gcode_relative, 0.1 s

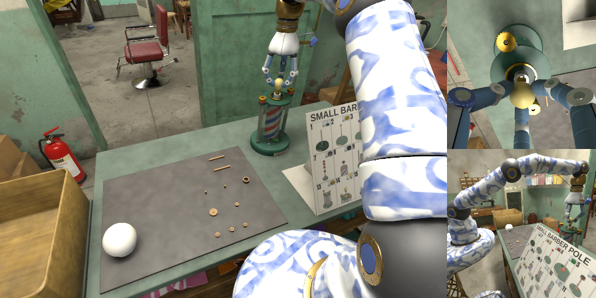R 558 -343 265, -4 3 -100, -54 84 5, 25, tips 0 -20 146, 19 11 146, -18 11 146. Base. Camera 103 212 589, 61 -44 -66, -59 -80 -1

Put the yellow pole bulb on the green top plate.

G91 G1 X-0.2 Y0.3 Z-1.8 A0.0 B0.0 C0.0 S10.8
